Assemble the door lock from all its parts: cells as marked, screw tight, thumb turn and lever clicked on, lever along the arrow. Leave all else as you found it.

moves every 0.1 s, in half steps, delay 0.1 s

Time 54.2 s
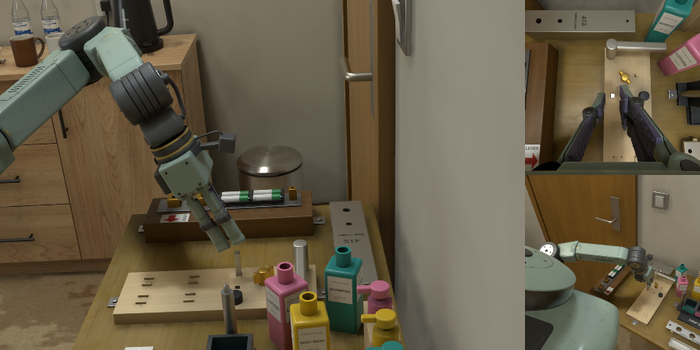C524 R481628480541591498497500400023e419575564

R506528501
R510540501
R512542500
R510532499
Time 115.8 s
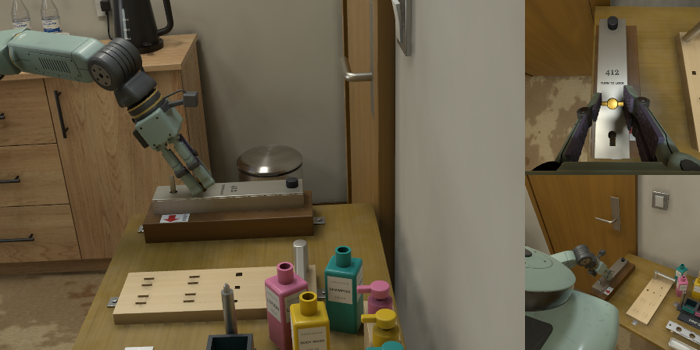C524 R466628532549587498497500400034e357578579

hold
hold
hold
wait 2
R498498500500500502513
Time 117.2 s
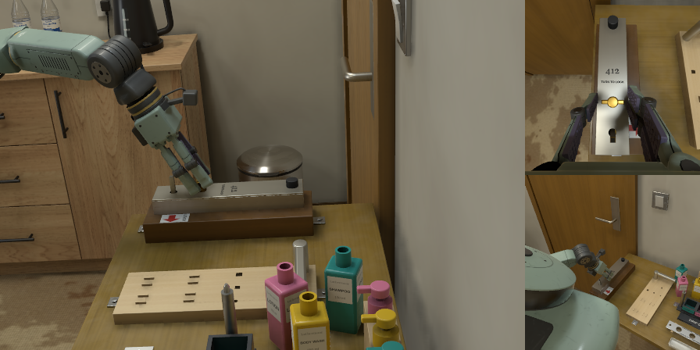C524 R465627533548588498497500400048e357577578

R491458495500504500500
R512464482500518500500
R532476466500532502488
R552488449501548504500
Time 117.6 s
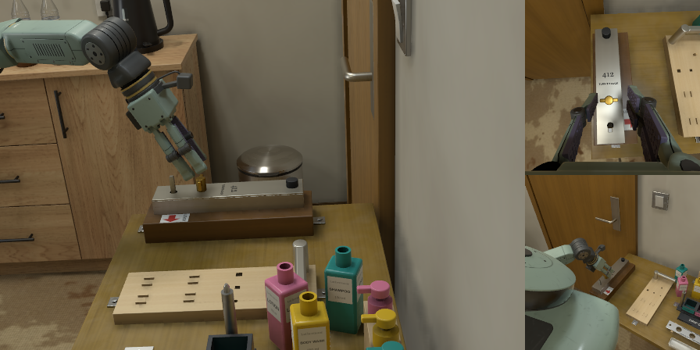C524 R465619530548588494488500401048e356576578

R564494435501562504500
R571498426502570504500
R575500422502572502500
R573502422502572502500
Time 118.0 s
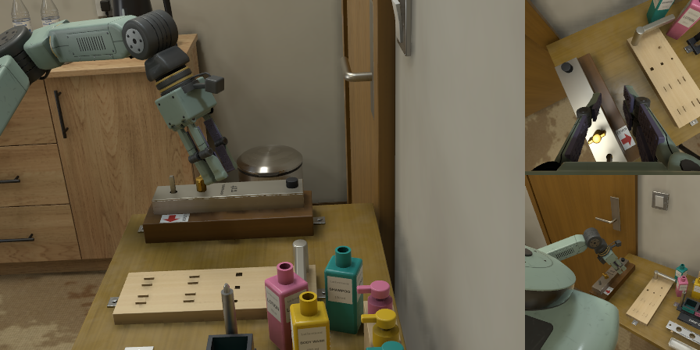C524 R479618516538589475446500416036e378580580

R575502422502574502500
R575500422504574501500
R575500422504574501500
R571502426504570499500
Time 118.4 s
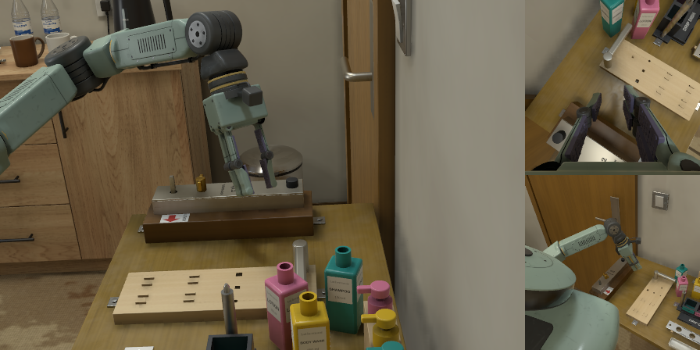C524 R494618499518591462410499456036e407585574

R564508433504564499500
R550514447504552498500
R537520461502538498500
R522526481502520498500
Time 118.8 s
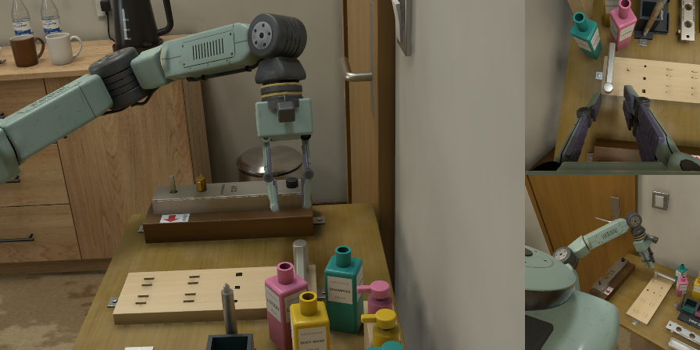C524 R506620486500591460400499498036e431588559

R507530495
R500526500
R500516500
R500506500
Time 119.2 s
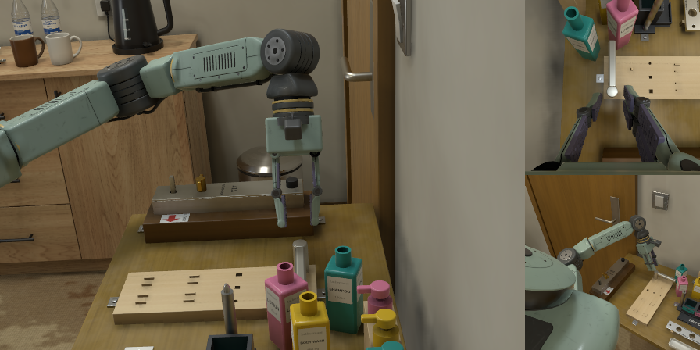C524 R508625484498592460400500504036e435591556

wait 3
R500500500
hold
hold
R499508496
R501520492
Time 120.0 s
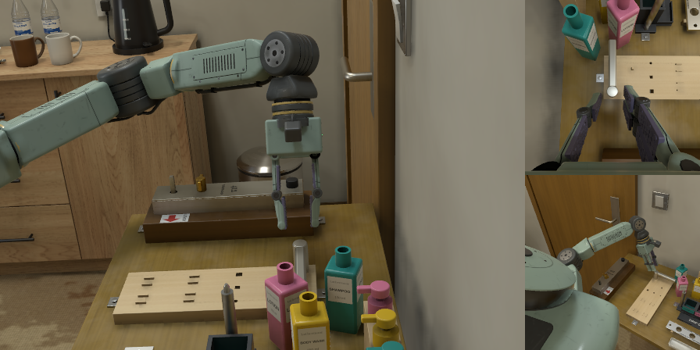C524 R508626484499592460400500503036e435592556

R500534486
R500542482500498500500
R500538484
R500526488
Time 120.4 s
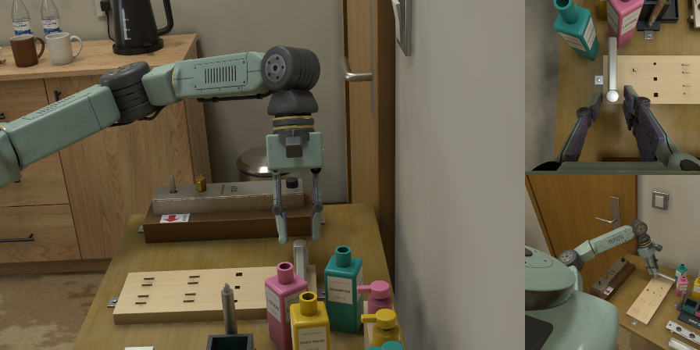C524 R508632482499592460400500503036e436595556

R499518492
R499512496500500500476
R500506500
R500504500
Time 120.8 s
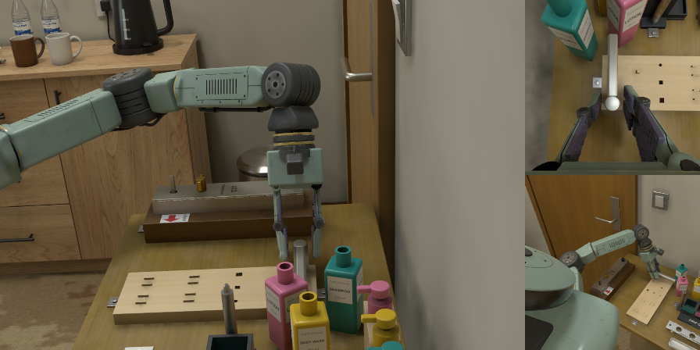C524 R508637480499592460400500503036e436597556

hold
hold
hold
hold
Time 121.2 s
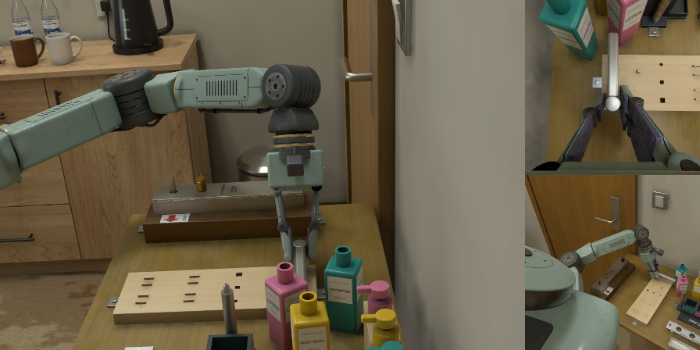C524 R508637480499592460400500503022e436597556

hold
hold
hold
R500488500
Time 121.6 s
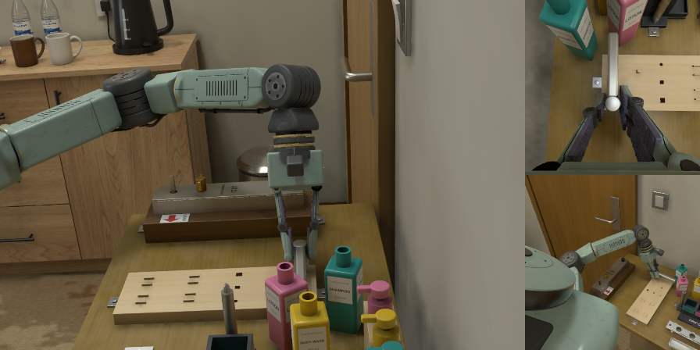C524 R508637480499592460400500503022e436597556

R500472500
R500444500
R500426500
R498416502
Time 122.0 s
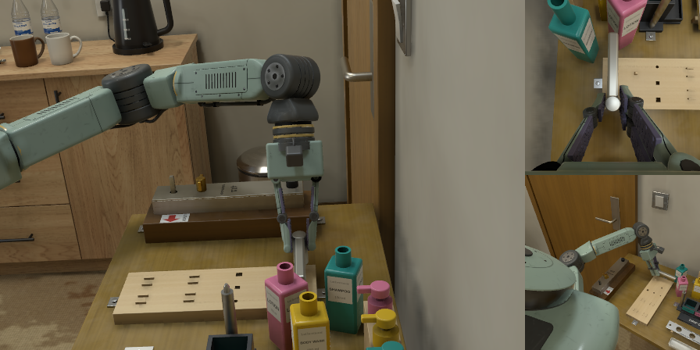C524 R508632480499592460400500503022e436594555

R491420505498500500500
R467438524
R443458546498500500500
R425480560
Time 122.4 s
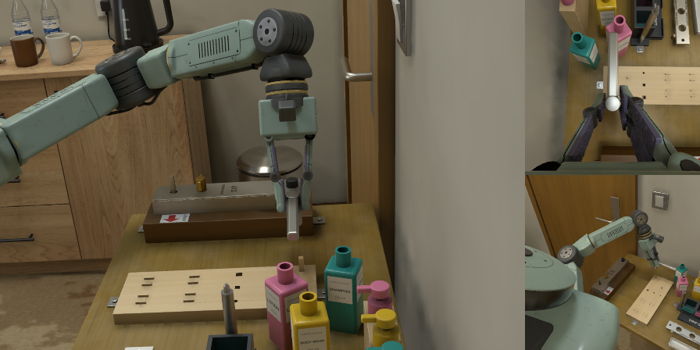C524 R505616482499592460400500502022e434586556

R418492565
R416500565496502502500
R414500567
R412502570
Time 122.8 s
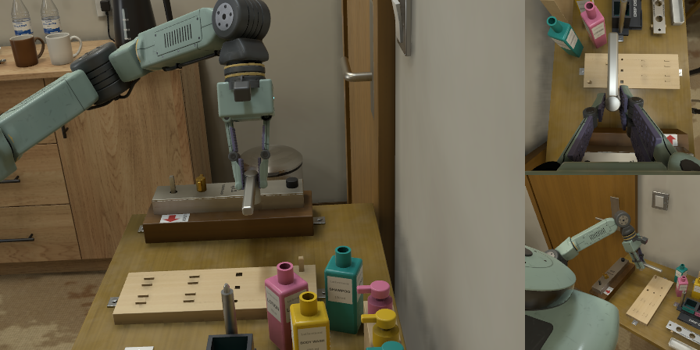C524 R489613495500591459400501503022e419588568

R414500567498502500500
R416502565
R414502567496500502500
R418500565
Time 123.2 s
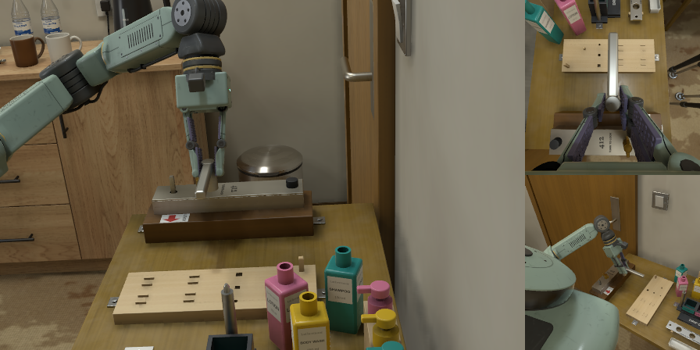C524 R471613509500591458400501503022e400593578

R425500558498502502500e418518519
R445502543e439508510
R462502531e448498507
R476500519e460486503
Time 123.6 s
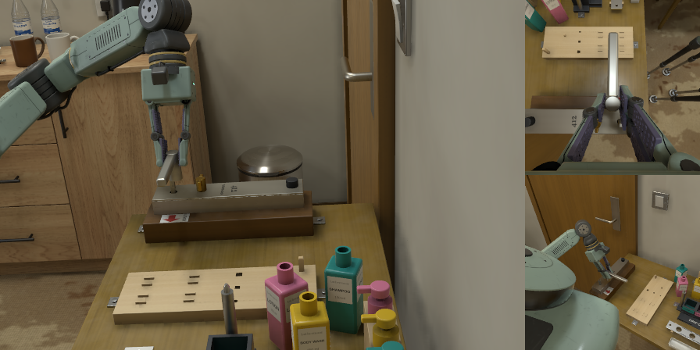C524 R456613521499590456400501503022e383597583

R485500510e474478499
R495500505e486488500
R500500502498500500500e492498501
hold
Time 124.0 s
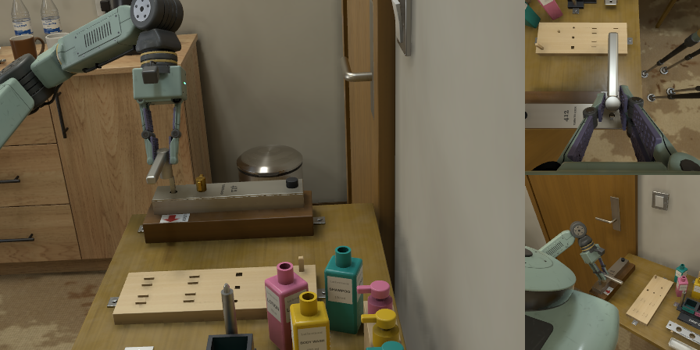C524 R452613524498590456400500504022e377594583

R500500500
hold
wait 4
R500502512
R501506524
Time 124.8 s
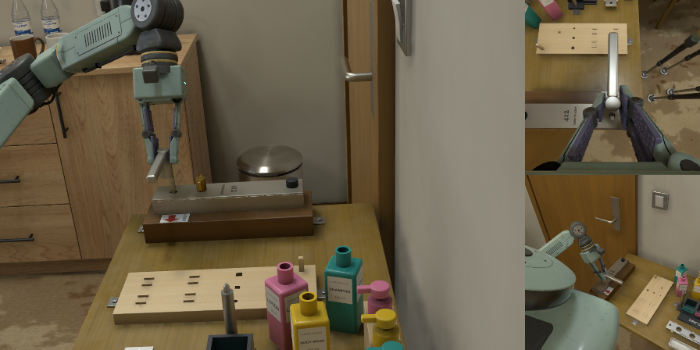C524 R452613524498590456400500504022e377594583

R500508532
R500510534
R501508526e488494500
R500506516e486482498
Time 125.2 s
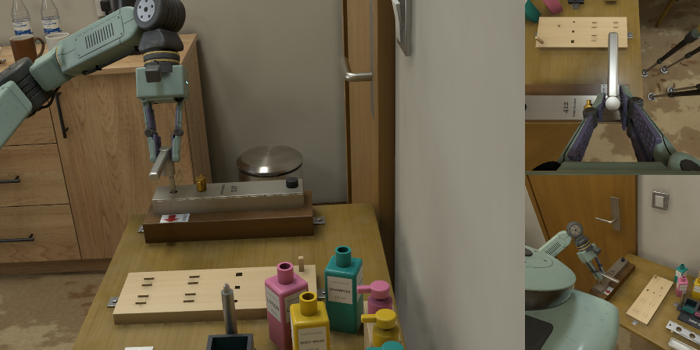C524 R452615530498590455400500504022e375597584

R501508508e486482498
R501514504e488492500
R500518500e492502501
R500518500e494504501
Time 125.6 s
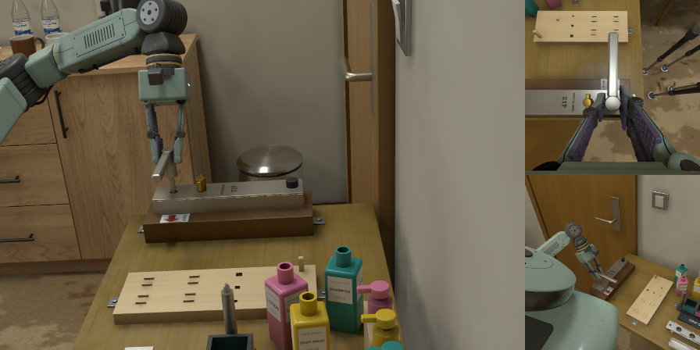C524 R453617533498590456400500504022e372594583

R500512500e496504501
Re498502500
hold
hold
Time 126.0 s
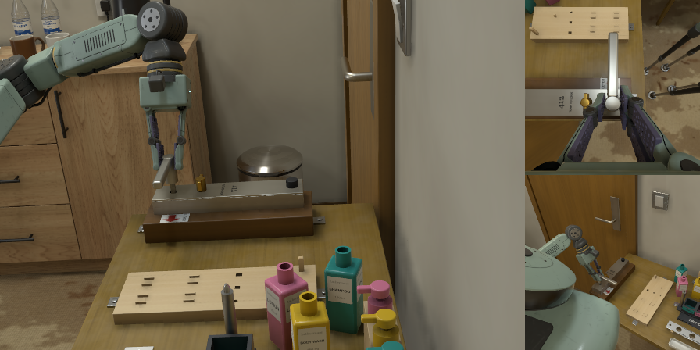C524 R453620533498590456400500504022e372594583

hold
R500508500
R500516500
R500522500
R500522500
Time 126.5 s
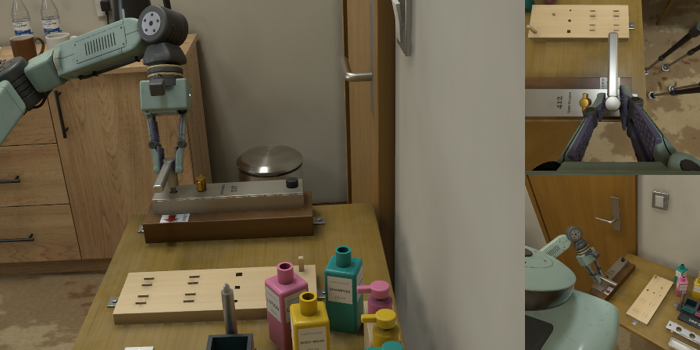C524 R453622533498590456400500504022e371595584

R500524498
R499522496
R499524494
R499530494
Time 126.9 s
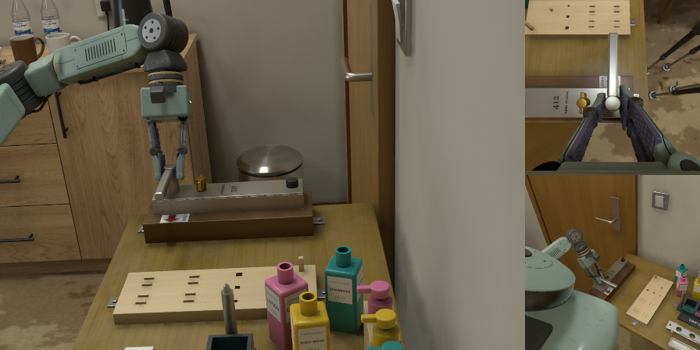C524 R453625533499590456400501503022e371597584

hold
R499528494500500502500
R499522494
hold
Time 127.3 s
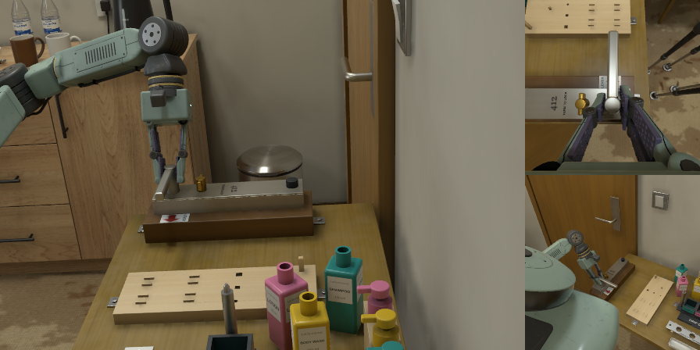C524 R453626532499590455400501503022e371599584

hold
R500512498
R500506498
R500500500
R500494502
hold
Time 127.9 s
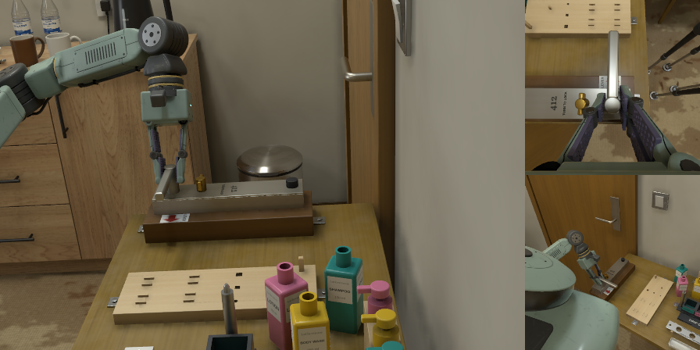C524 R453626532499590456400501503022e371599584

hold
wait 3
R500496500500500502514
R498500500
hold
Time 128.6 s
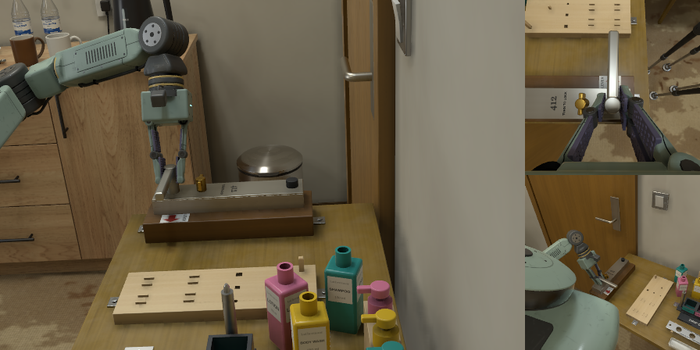C524 R453626532499590456400500503023e371598584

R500502500
hold
hold
hold
R501490504
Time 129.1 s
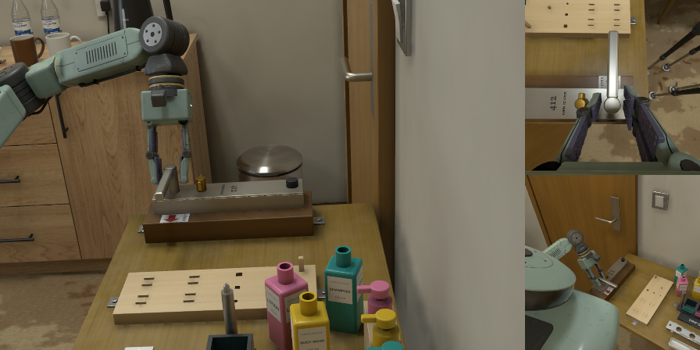C524 R453626532498590456400500503036e371598584

R499476510
R501454520
R500438530500500500540
R501424542500500500540e493438491
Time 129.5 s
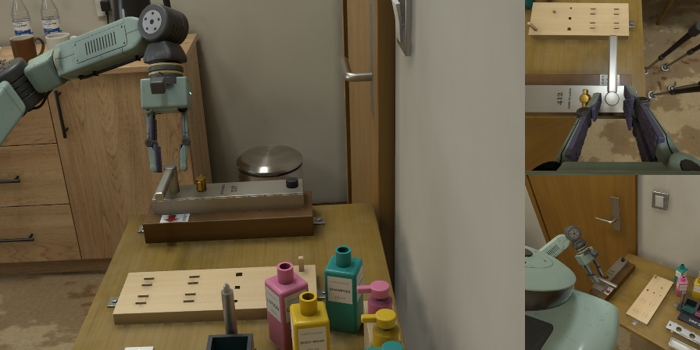C524 R453619535498590456400500503036e371596584

R500418548500500500540e492426487
R500422548500500500540e496438486
R502432544e500446486
R502450532e496448484
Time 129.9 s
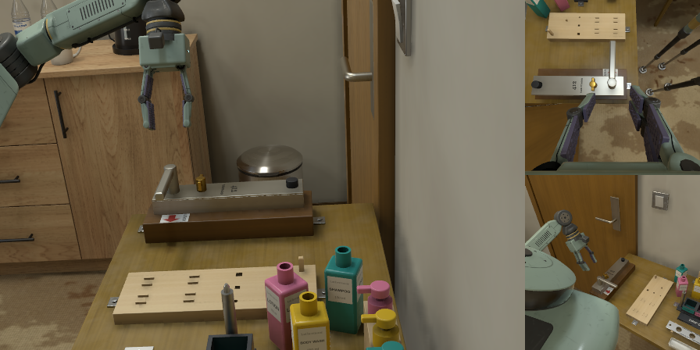C524 R453602545499590455400500503060e370583581

R501466520e497464488
R500480512e499482494
R501488508
hold
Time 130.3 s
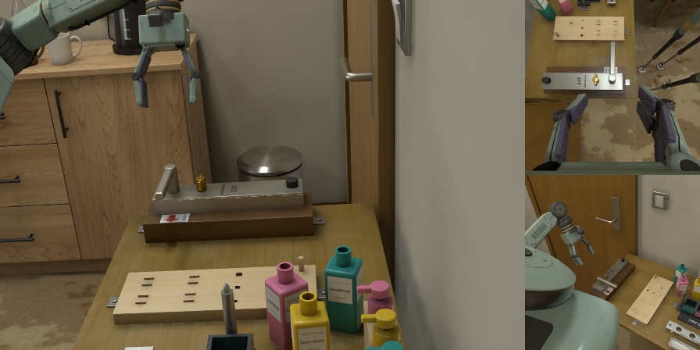C524 R453596550498590455400500503080e370575579

hold
hold
hold
hold
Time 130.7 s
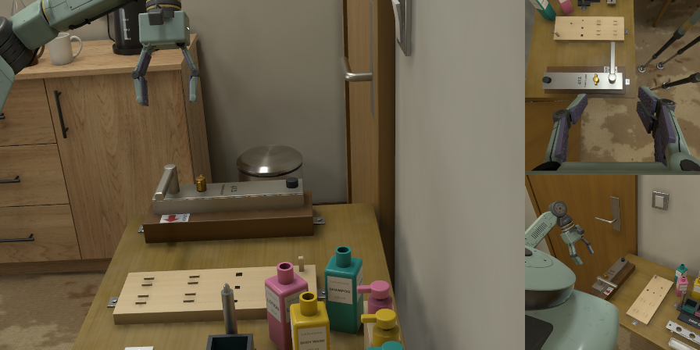C524 R453595550498590456400500503080e371575579

hold
hold
hold
hold
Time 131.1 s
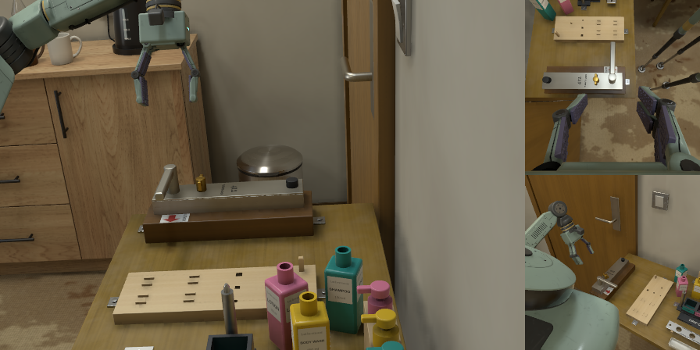C524 R453595550498590456400500503080e371575579

done
